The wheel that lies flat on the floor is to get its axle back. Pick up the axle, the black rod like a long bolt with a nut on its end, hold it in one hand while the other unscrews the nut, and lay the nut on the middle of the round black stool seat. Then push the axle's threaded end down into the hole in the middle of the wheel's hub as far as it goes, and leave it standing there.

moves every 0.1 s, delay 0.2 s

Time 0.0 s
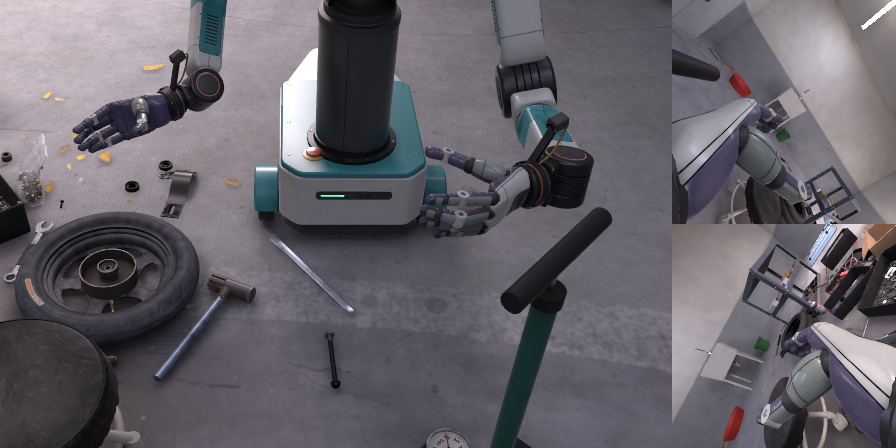C541 R407698540482489402403521516093t515490622i521603619m504605623r487605619l472601598e446647640 L536653454402483512512504599093t515510622i521397619m504395623r487394619l472398598e589677553

hold
R500503500e509504501 L500504500e497504500
R500509501e523512501 L500511500e493512500
R500515501e529518500 L500517500501500500500e493519500
R500515501e526518499 L500514500e494520499
R500509499e522514498 L500506500499500500500e496514499
Re516507499 L500499501e498505499
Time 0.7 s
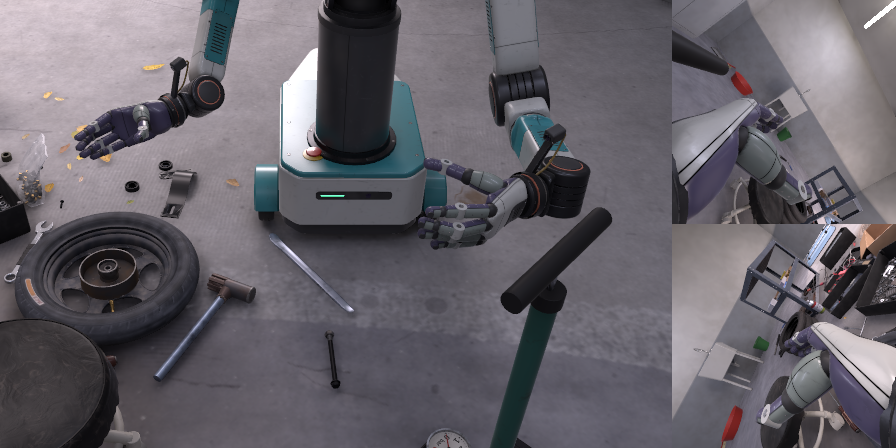C541 R407704540482489402403521516093t515490622i521603619m504605623r487605619l472601598e457654640 L536660454402483512512503599093t515510622i521397619m504395623r487394619l472398598e586684553

hold
hold
hold
hold
Rm500499500
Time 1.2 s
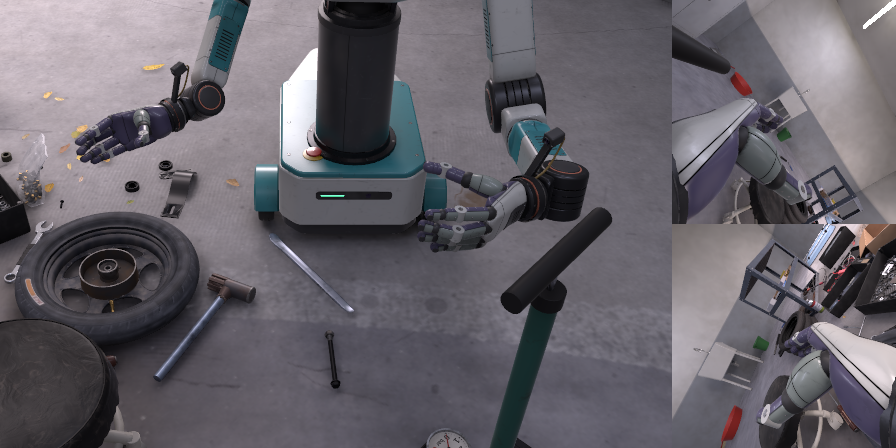C541 R407704540482489402403521516093t515490622i521603619m504605623r487605619l472601598e461656640 L536659454402483512512504599093t515510622i521397619m504395623r487394619l472398598e586685553

Ri498500500m500488501r500493502l500499501
Ri496500500m500458493r500469502l501484506 L500499500
Ri495500500m501445481r502440484l505455503
Rm502451469r503438461l508440484
Rr501461458l508453470
Rm501490486r501487474l505477474
